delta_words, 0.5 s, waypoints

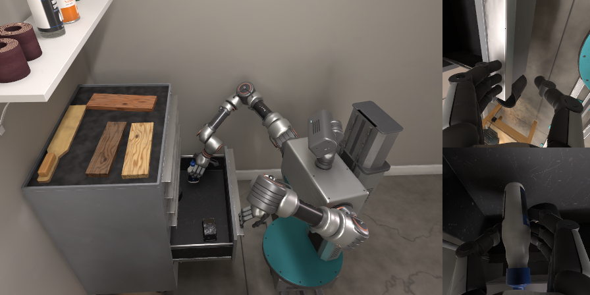R -130 1286 1227, -50 87 -3, 6 0 -100, 36, tips 0 -27 145, 23 24 146, 0 26 146, -23 24 146. L 152 1212 828, -48 88 -3, 87 48 5, 53, tips 0 39 146, 23 -31 147, 0 -31 147, -23 -31 147. Base. Camera 1770, 2 67 74, 100 -2 0

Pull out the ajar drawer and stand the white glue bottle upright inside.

R left 1 down 34 near 2 tipaway 0 close 15t500508498i500496498m500496498r500496499 L left 8 up 1 tipleft 2 close 25t500486499i500509499m500510499r500509499
